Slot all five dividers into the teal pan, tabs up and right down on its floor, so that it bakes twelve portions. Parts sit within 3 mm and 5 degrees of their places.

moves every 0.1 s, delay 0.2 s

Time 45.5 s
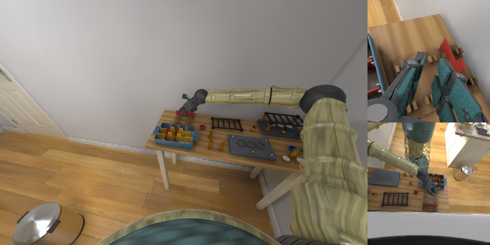C541 R503628443450575543565500576025e628559351

R509500525501481500500
R509500524501481500500
R508501523501481501500
R507501520501483501500
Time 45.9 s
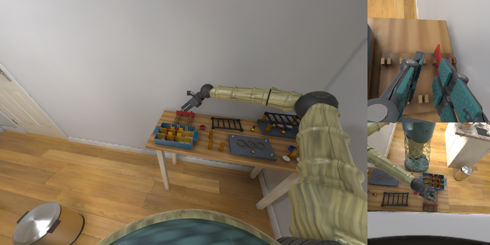C541 R508628453440575528542500591025e626568353

R505500516501487500500
R503499508501493500500
R500500502
hold
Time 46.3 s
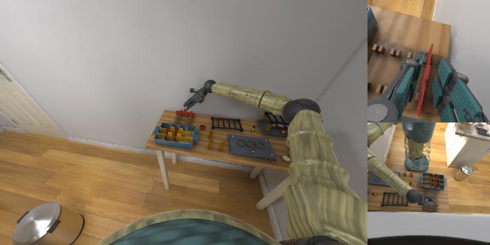C541 R510629460435574516524500597025e622575356

hold
R493510502500500499500
R486520503500500499495
R484523503
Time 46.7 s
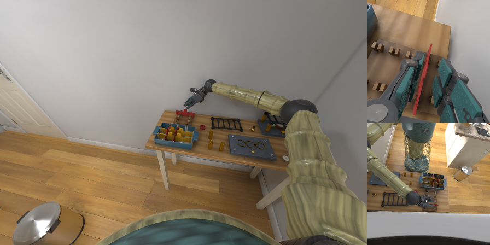C541 R509630461435574516524500597025e620576357

R488519502
R494510501
hold
R499499500
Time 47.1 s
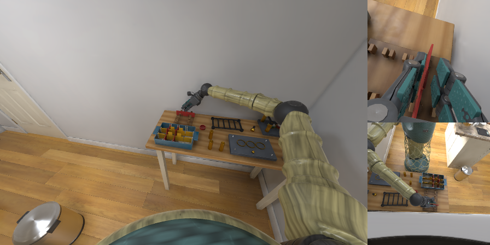C541 R505638462435575516524500597020e616580359

R499500499500500500480
hold
hold
hold
